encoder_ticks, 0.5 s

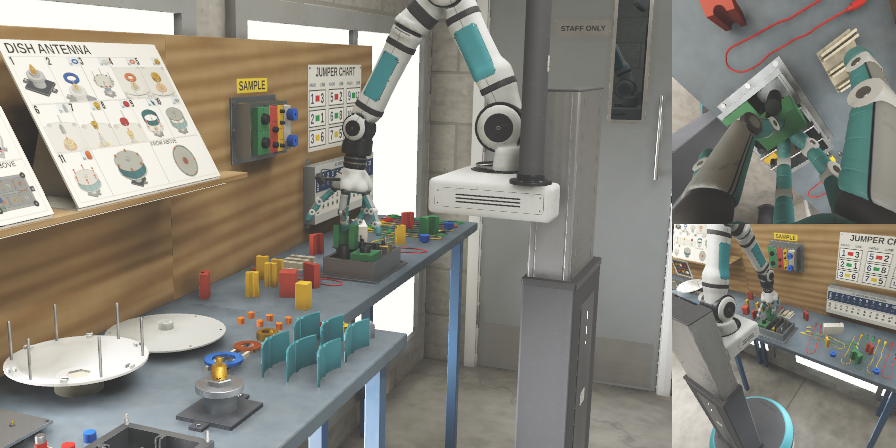R joints -6 18 135 8 22 85, 447 57 128, 10 6 -99, 7 -100 -5, 14, tips 0 -15 147, 97 -31 140, 9 12 147, -9 13 146, -97 -32 140. Torso joints 778. Base. Camera -515 1938 540, 46 -87 -19, -88 -47 0
1975,2248,3584,2134,2295,3020,14,0,-15,147,97,-31,140,9,12,147,-9,13,146,-97,-32,140,778,0,0,2048

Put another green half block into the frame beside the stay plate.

1974,2305,3579,2155,2244,2998,0,0,-9,144,97,-31,140,7,8,145,-9,10,145,-97,-32,141,778,0,0,2048
